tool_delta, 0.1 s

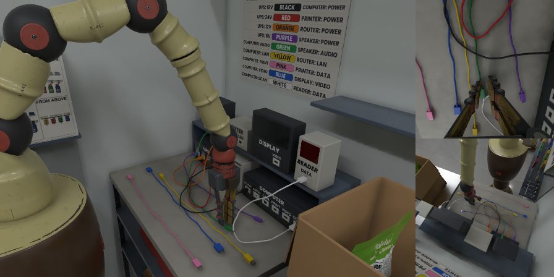R 58 634 818, 3 100 -5, 83 0 56, 17. Base. Camera 660, 0 40 92, 100 0 0

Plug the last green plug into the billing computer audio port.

R485500502500500500501 B500500500
